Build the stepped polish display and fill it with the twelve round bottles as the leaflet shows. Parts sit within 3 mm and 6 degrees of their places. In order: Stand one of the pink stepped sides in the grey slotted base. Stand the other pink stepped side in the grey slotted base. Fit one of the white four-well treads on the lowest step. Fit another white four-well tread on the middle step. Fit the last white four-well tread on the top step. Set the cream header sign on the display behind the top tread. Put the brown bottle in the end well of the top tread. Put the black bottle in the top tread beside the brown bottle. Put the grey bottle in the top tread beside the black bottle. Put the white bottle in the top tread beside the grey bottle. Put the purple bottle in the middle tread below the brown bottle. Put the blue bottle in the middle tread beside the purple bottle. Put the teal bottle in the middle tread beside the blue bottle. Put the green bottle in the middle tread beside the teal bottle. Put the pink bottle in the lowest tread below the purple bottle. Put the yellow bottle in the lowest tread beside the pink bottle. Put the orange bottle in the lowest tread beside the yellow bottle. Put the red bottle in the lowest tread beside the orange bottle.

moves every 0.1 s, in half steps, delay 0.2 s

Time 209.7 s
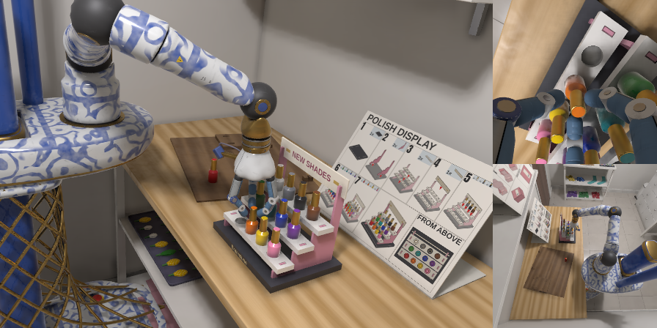C525 R519627467505600503585494552025t500479646i518510646m483510646e443530455

R475462533500500502500
R465474558
R458486579499500502500
R457494593499500504500
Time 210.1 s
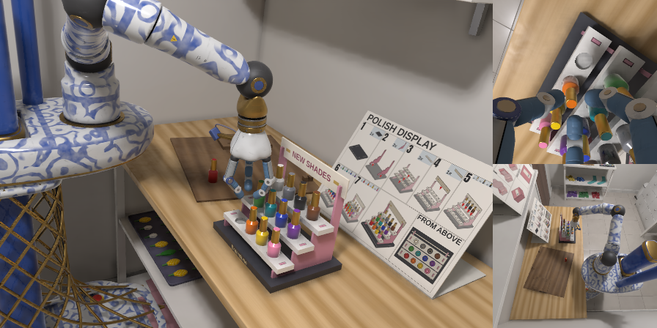C525 R516618472505600503586494551025t500479646i518510646m483510646e439523457

R462502598e512474522
R469508600501500504500e522482523
R472512602e534484529
R474512603499500502500e543484533
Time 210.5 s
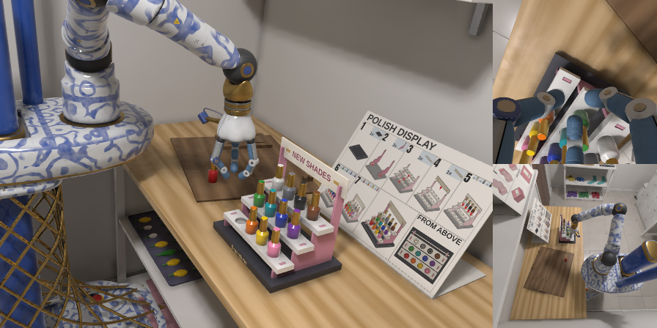C525 R507617492504600502586496551025t500479646i518510646m483510646e439515462

R474512603499500502500
R474514601501500504500
R474514601501500504500
R476514601
